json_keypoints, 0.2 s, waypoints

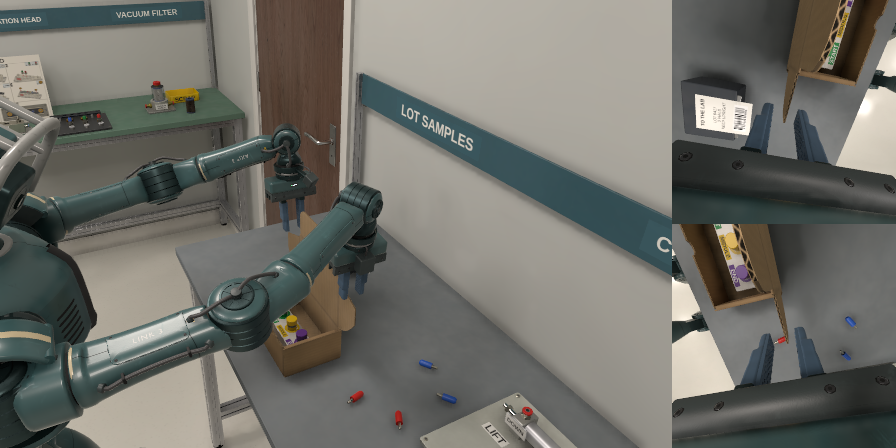R 625 -91 215, 1 12 -99, 100 2 1, 26. L 625 203 211, 0 -12 -99, -100 2 -1, 26. Base. Camera 194 -849 864, 40 77 -50, 89 -45 2
{"right": {"points": [623.8, -105.5, 334.1, 602.2, -91.8, 214.6, 648.1, -90.7, 215.3]}, "left": {"points": [624.1, 218.1, 329.7, 601.6, 203.6, 210.5, 647.6, 202.9, 210.8]}, "base": [0.0, 0.0, 0.000]}

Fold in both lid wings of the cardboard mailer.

{"right": {"points": [624.1, -106.8, 316.9, 602.4, -92.3, 197.5, 648.2, -91.4, 198.1]}, "left": {"points": [619.5, 220.8, 310.2, 596.9, 206.3, 191.0, 642.9, 205.6, 191.2]}, "base": [-0.1, 0.0, 0.000]}
